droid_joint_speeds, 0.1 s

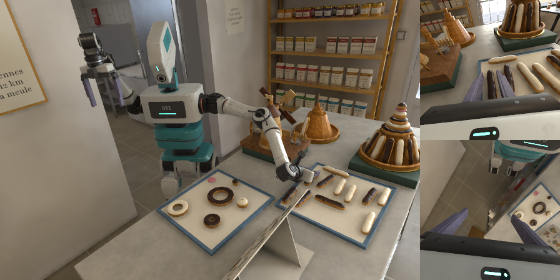R joints 158 10 -137 57 -23 111 -149, 416 -146 466, 0 0 -100, 0 100 0, 128. L joints 89 61 -123 49 -113 107 132, 280 735 60, -73 50 -47, 56 83 0, 38. Torso joints 374. Base. Camera 1373 577 822, -85 -25 -47, -23 97 -11

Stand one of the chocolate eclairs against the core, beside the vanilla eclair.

[0.00, 0.01, 0.00, 0.01, 0.00, 0.00, 0.00, 0.00, -0.20, -0.06, 0.03, -0.13, 0.07, -0.14, 0.03, 0.73, 0.000, 0.000, 0.000, 0.00]
